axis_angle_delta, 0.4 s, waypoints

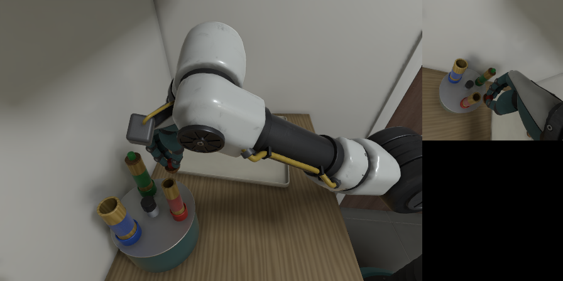R 731 -178 1034, 0 0 -100, 87 -49 0, 7, tips 15 36 124, 23 57 125, 6 58 126, -10 43 56, -22 41 51. Base. Camera 609 91 1325, 11 -74 -67, -99 -6 -9

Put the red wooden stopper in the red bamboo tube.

position: 1.1 2.2 -0.9; rotation: 0.02 0.02 1.00 2.5; gripper: 0.0; thumb: -0.1 1.1 -0.4; index: -0.1 -0.5 -0.2; middle: 0.0 -0.6 -0.3; ring: 0.0 0.0 0.0; little: 0.0 0.0 0.0
